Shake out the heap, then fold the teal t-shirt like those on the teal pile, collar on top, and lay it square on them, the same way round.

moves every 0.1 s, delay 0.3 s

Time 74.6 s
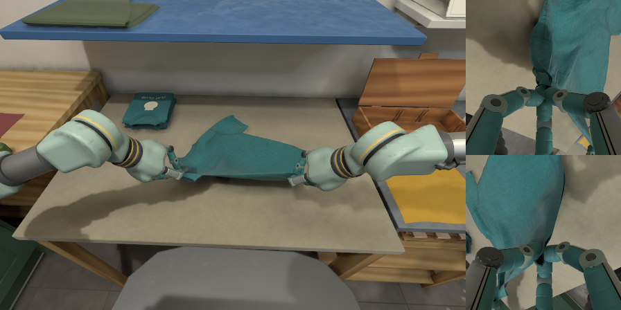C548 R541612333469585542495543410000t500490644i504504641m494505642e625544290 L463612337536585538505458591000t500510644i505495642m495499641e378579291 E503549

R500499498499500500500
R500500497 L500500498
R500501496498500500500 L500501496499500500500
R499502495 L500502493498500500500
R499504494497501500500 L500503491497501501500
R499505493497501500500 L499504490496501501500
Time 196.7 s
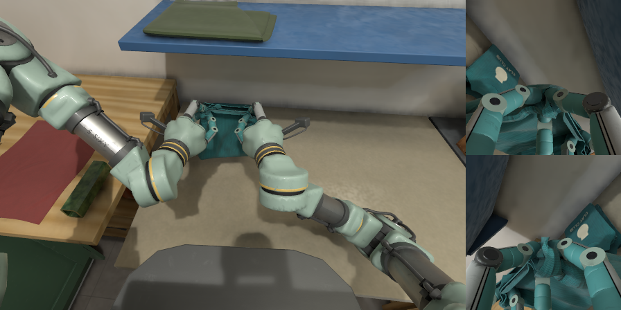C548 R512585360484513598500599487006t500489645i510505645m491504645e580615292 L482585361526513596501401514004t500510645i508495644m490496645e418531322 E503549

hold
hold
Le495506499
Le485517498
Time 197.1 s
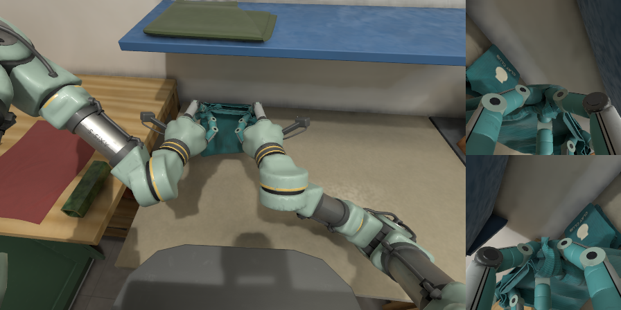C549 R512585360484513598500599486006t500488645i510504645m491504645e579615292 L482585361526513596501401514004t500510645i508495644m490496645e417531322 E503549

Le475530496
Le472537494
Le473541492
Le475541491
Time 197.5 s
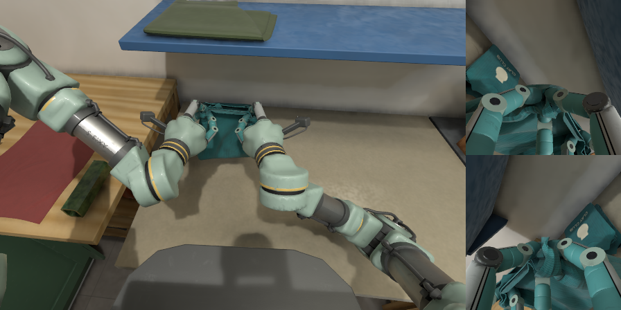C549 R512585360484513598500599486006t500488645i510504645m491504645e579615292 L482585361526513596501401514004t500510645i508495644m490496645e413536321 E503549

Le479540490
Le481540489
Le484541488
Le487539488
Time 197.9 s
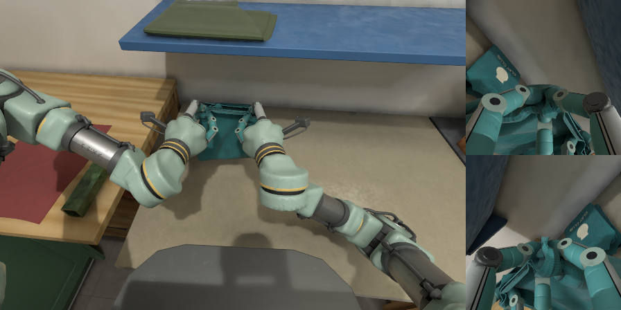C549 R512585360484513598500599486006t500488645i510504645m491504645e579615292 L482585361526514596501401514004t500510645i508495644m490496645e404550318 E503549

Le489539487
Le493535488
hold
hold
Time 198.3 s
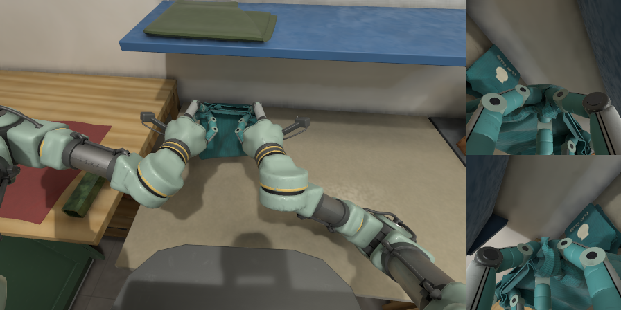C549 R512585360484513598500599486006t500488645i510504645m491504645e579615292 L482585361526514596501401514004t500510645i508495644m490496645e399565314 E503549

hold
hold
Re508489509
Re516477517
